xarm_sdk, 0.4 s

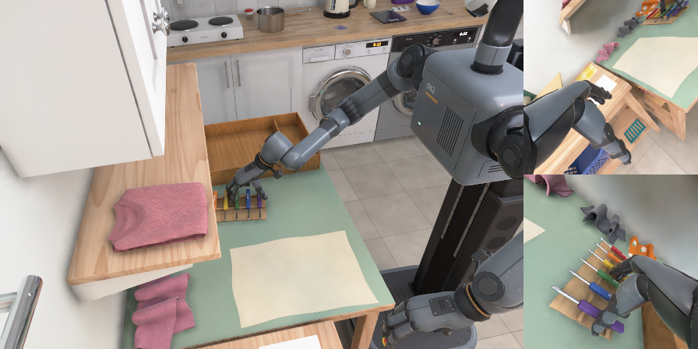R 621 -177 853, 0 -1 -100, 99 -13 0, 95, tips 17 -9 123, 29 102 125, 6 103 125, -13 40 67. L 341 399 962, 0 -1 -100, -97 24 0, 96, tips 17 13 122, 29 -106 123, 6 -107 125, -18 -107 121. Base. Camera 681 720 1699, -9 -76 -64, -99 16 -5
right.set_servo_cartesian([620.6, -177.1, 853.3, -179.9, 0.3, 82.4])
right.set_gripper_position(839)
right.move_thumb(16.8, -8.8, 122.8)
right.move_index(28.6, 101.9, 124.9)
right.move_middle(5.6, 102.9, 124.5)
right.move_ring(-13.1, 40.4, 66.7)
left.set_servo_cartesian([340.7, 399.2, 961.6, -180.0, -0.4, -103.7])
left.set_gripper_position(850)
left.move_thumb(16.9, 12.6, 122.0)
left.move_index(29.1, -106.0, 123.5)
left.move_middle(5.6, -106.9, 124.6)
left.move_ring(-18.0, -107.0, 121.0)
base.move(0.0, 0.0, 0.0)

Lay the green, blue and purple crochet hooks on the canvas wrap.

right.set_servo_cartesian([620.6, -177.9, 850.6, -179.9, 0.3, 82.4])
right.set_gripper_position(771)
right.move_thumb(16.9, -2.2, 125.2)
right.move_index(28.6, 99.4, 126.0)
right.move_middle(5.6, 99.4, 125.5)
right.move_ring(-13.1, 40.4, 64.7)
